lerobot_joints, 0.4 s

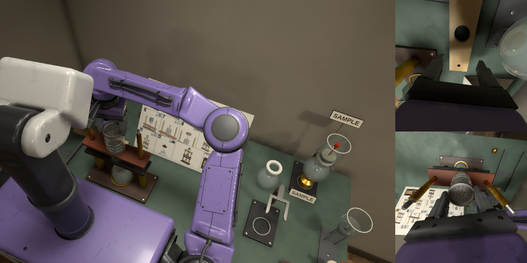R joints 120 -4 84 87 -29 -101 103, 362 137 1023, 1 0 -100, -27 96 0, 59. L joints 98 52 57 101 -69 -74 -26, 491 257 764, 0 0 -100, 100 -7 0, 76. Torso joints 698. Base. Camera -60 -224 1729, 59 14 -79, 37 -92 11
{"right_j1.pos": 119.6, "right_j2.pos": -4.1, "right_j3.pos": 83.6, "right_j4.pos": 86.9, "right_j5.pos": -29.0, "right_j6.pos": -100.9, "right_j7.pos": 103.4, "right_grip.pos": 63, "left_j1.pos": 98.1, "left_j2.pos": 51.6, "left_j3.pos": 57.0, "left_j4.pos": 101.0, "left_j5.pos": -69.3, "left_j6.pos": -74.2, "left_j7.pos": -25.5, "left_grip.pos": 81, "t1.pos": 697.7, "forward.pos": 0.0, "left.pos": 0.0, "turn_left.pos": 0.0}

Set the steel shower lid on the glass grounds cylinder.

{"right_j1.pos": 119.1, "right_j2.pos": -4.7, "right_j3.pos": 82.8, "right_j4.pos": 86.4, "right_j5.pos": -29.3, "right_j6.pos": -100.4, "right_j7.pos": 103.4, "right_grip.pos": 51, "left_j1.pos": 98.1, "left_j2.pos": 51.6, "left_j3.pos": 57.0, "left_j4.pos": 101.1, "left_j5.pos": -69.3, "left_j6.pos": -74.2, "left_j7.pos": -25.5, "left_grip.pos": 81, "t1.pos": 697.7, "forward.pos": 0.2, "left.pos": 0.0, "turn_left.pos": 0.0}
